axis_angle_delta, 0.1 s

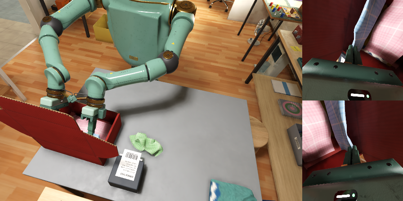R 720 -111 148, 63 7 -77, 77 10 64, 2. L 699 56 150, 64 8 -76, -76 -9 -65, 2. Base. Camera 920 361 784, -59 -17 -79, -35 93 6

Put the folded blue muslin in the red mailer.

right position: -1.2 -0.2 -1.0; rotation: -0.06 1.00 0.00 1.8; gripper: 0.0
left position: -1.1 -0.1 -1.0; rotation: -0.25 0.97 0.00 2.2; gripper: 0.0
base: 0.0 0.0 0.0
